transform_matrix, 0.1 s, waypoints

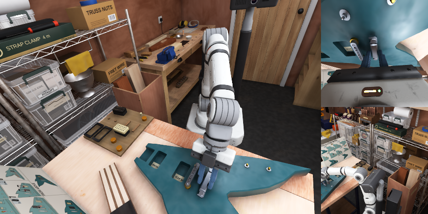R 619 36 67, 43 -12 -89, 26 97 0, 22. Base. Camera 877 42 561, -72 -32 -61, -31 94 -13
matrix: -0.864 0.259 0.432 0.619 0.231 0.966 -0.118 0.036 -0.448 -0.003 -0.894 0.067; gripper: 0.022
base: 0.000 0.000 0.000

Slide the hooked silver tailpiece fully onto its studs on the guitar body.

matrix: -0.865 0.268 0.425 0.620 0.235 0.963 -0.129 0.036 -0.444 -0.011 -0.896 0.067; gripper: 0.047
